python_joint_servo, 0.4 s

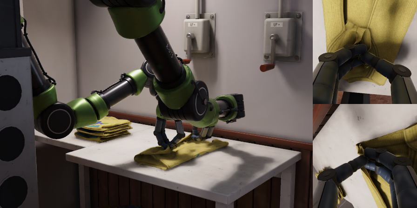R joints -9 37 47 80 -60 90, 734 56 29, 21 58 -79, -27 -74 -62, 0, tips 0 -4 140, 12 7 144, -12 5 143. L joints -16 16 98 37 -96 120, 536 20 40, 0 0 -100, 7 -100 0, 0, tips 0 2 139, 12 -5 143, -12 -7 144. Torso joints 551. Base. Camera -561 -830 431, 76 62 -18, 63 -77 -1
right.servo_j([-0.161, 0.644, 0.821, 1.396, -1.047, 1.563])
right.gripper.move(0.000)
right.move_thumb(0.000, -0.004, 0.140)
right.move_index(0.012, 0.007, 0.144)
right.move_middle(-0.012, 0.005, 0.143)
left.servo_j([-0.285, 0.274, 1.711, 0.647, -1.672, 2.093])
left.gripper.move(0.000)
left.move_thumb(0.000, 0.002, 0.139)
left.move_index(0.012, -0.005, 0.143)
left.move_middle(-0.012, -0.007, 0.144)
torso.move(0.551)
base.move(0.000, 0.000, 0.000)

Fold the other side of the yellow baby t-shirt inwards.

right.servo_j([-0.147, 0.639, 0.830, 1.394, -1.062, 1.564])
right.move_thumb(0.000, 0.018, 0.126)
right.move_index(0.012, -0.014, 0.132)
right.move_middle(-0.012, -0.014, 0.133)
left.servo_j([-0.301, 0.274, 1.695, 0.641, -1.651, 2.095])
left.move_thumb(0.000, -0.018, 0.126)
left.move_index(0.012, 0.014, 0.133)
left.move_middle(-0.012, 0.013, 0.133)
